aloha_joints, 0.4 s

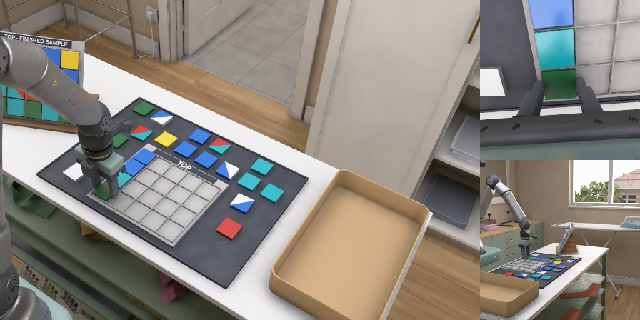R joints -28 21 -14 127 10 32 6, 420 103 893, 0 0 -100, -1 -100 0, 45. Torso joints 508. Base. Camera -135 -557 1818, 63 33 -70, 53 -85 7
[-0.485, 0.370, -0.253, 2.221, 0.175, 0.564, 0.110, 0.41, 0.508, 0.000, 0.000, 0.000]

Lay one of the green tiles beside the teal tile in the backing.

[-0.484, 0.372, -0.252, 2.222, 0.176, 0.562, 0.109, 0.55, 0.508, 0.000, 0.000, 0.000]
